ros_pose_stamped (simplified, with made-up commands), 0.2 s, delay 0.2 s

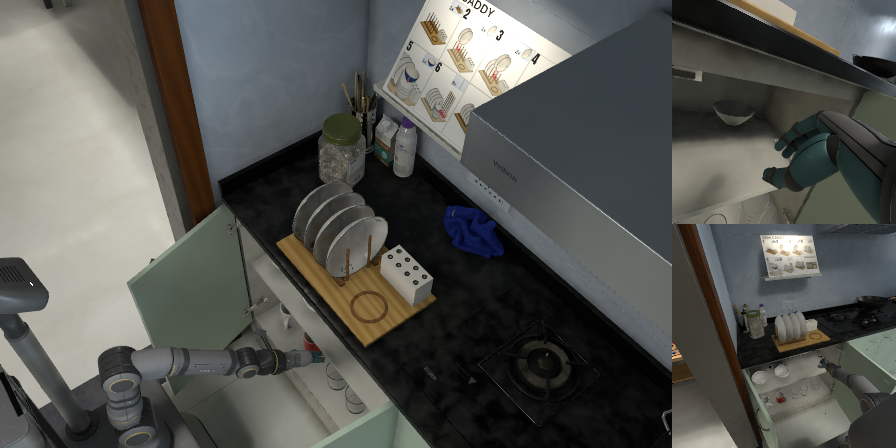R 530 -122 666, 54 20 -81, 66 -70 27, 24, tips 13 21 105, 18 57 105, 4 57 105. Base. Camera 35 -887 2323, 39 51 -77, 80 -60 0
pose: {position: {x: 0.5303, y: -0.1220, z: 0.6658}, orientation: {x: 0.871, y: 0.386, z: 0.304, w: 0.021}}
gripper: {position: 0.0238}
thumb: {thumb_x: 0.0128, thumb_y: 0.0209, thumb_z: 0.1047}
index: {index_x: 0.0179, index_y: 0.0572, index_z: 0.1052}
middle: {middle_x: 0.0036, middle_y: 0.0573, middle_z: 0.1049}
base: {forward: 0.0000, left: 0.0000, turn_left: 0.000}

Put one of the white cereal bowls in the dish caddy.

pose: {position: {x: 0.5460, y: -0.1050, z: 0.6503}, orientation: {x: 0.850, y: 0.427, z: 0.306, w: 0.037}}
thumb: {thumb_x: 0.0130, thumb_y: 0.0206, thumb_z: 0.1047}
index: {index_x: 0.0179, index_y: 0.0565, index_z: 0.1052}
middle: {middle_x: 0.0036, middle_y: 0.0569, middle_z: 0.1049}
base: {forward: -0.0001, left: 0.0000, turn_left: 0.000}
